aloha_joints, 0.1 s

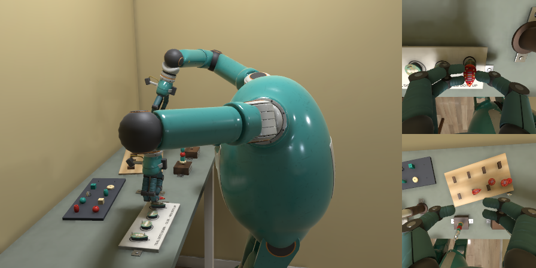R joints 93 75 -62 125 -89 87 -19, 421 -196 212, 34 4 -94, 2 -100 -3, 45, tips 0 -32 130, 12 30 131, -12 30 131. L joints 86 68 -83 132 -93 77 -10, 322 177 45, 0 -1 -100, -5 -100 1, 16, tips 0 19 129, 12 -15 131, -12 -14 131. Torso joints 488. Base. Camera -1 1184 577, 16 -94 -30, -99 -17 -1
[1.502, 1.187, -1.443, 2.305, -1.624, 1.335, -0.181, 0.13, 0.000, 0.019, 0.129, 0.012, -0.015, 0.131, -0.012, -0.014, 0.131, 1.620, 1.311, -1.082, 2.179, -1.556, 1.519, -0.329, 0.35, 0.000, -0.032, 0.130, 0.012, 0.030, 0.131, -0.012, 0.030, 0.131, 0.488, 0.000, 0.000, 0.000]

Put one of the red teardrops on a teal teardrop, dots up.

[1.496, 1.186, -1.442, 2.295, -1.615, 1.329, -0.185, 0.01, 0.000, 0.015, 0.127, 0.012, -0.011, 0.129, -0.012, -0.012, 0.129, 1.621, 1.311, -1.082, 2.179, -1.556, 1.519, -0.329, 0.36, 0.000, -0.032, 0.130, 0.012, 0.030, 0.131, -0.012, 0.030, 0.131, 0.488, 0.000, 0.000, 0.000]
